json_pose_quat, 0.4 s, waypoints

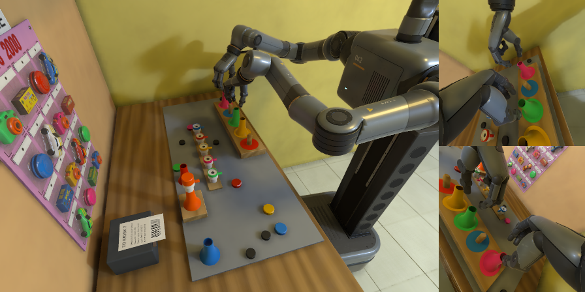R 532 -355 148, 4 -4 -100, 86 50 1, 33, tips 17 22 123, 26 72 124, 6 72 124, -13 41 62. L 512 -202 146, 0 -1 -100, -50 86 -1, 34, tips 17 -21 123, 26 -72 125, 6 -72 124, -13 -41 62. Base. Camera 701 616 626, -10 -75 -65, -99 16 -3
{"right": {"position": [0.532, -0.355, 0.148], "rotation": [0.025, 0.499, 0.866, -0.008], "gripper": 0.033, "thumb": [0.017, 0.022, 0.123], "index": [0.026, 0.072, 0.124], "middle": [0.006, 0.072, 0.124], "ring": [-0.013, 0.041, 0.062]}, "left": {"position": [0.512, -0.202, 0.146], "rotation": [0.001, 0.261, -0.965, 0.004], "gripper": 0.034, "thumb": [0.017, -0.021, 0.123], "index": [0.026, -0.072, 0.125], "middle": [0.006, -0.072, 0.124], "ring": [-0.013, -0.041, 0.062]}, "base": [0.000, 0.000, 0.000]}

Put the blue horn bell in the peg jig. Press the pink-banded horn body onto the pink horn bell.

{"right": {"position": [0.584, -0.204, 0.161], "rotation": [0.014, 0.462, 0.887, -0.008], "gripper": 0.042, "thumb": [0.017, 0.018, 0.124], "index": [0.026, 0.076, 0.125], "middle": [0.006, 0.076, 0.125], "ring": [-0.013, 0.041, 0.066]}, "left": {"position": [0.564, -0.053, 0.176], "rotation": [0.000, 0.331, -0.944, 0.001], "gripper": 0.035, "thumb": [0.017, -0.021, 0.124], "index": [0.026, -0.071, 0.125], "ring": [-0.013, -0.041, 0.066]}}
